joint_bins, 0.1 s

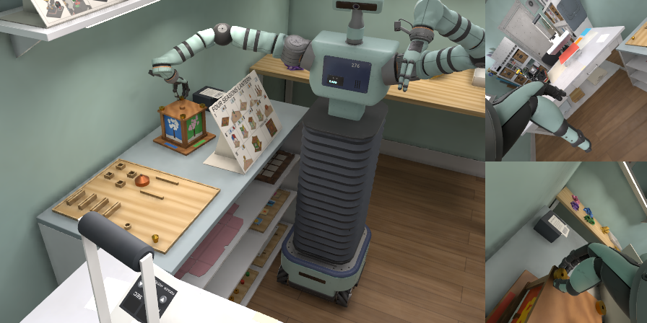R joints 76 96 -108 56 -112 130 -63, 255 -675 172, 0 1 -100, -96 28 0, 17, tips 13 23 104, 20 53 105, 6 53 105. L joints 114 80 -65 97 131 -113 82, 470 259 512, 0 0 -100, -100 0 0, 81, tips 13 10 103, 18 -89 104, 3 -90 105. Torso joints 309. Base. Camera 1768 380 1036, -75 -37 -55, -45 90 0

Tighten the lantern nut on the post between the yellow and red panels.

127 127 128 125 129 130 128 11 127 123 129 128 130 128 128 131 129 128 128 128 128 128 128 128 255 128 128 128 128 128 128 128 128 128 128 128 128 128
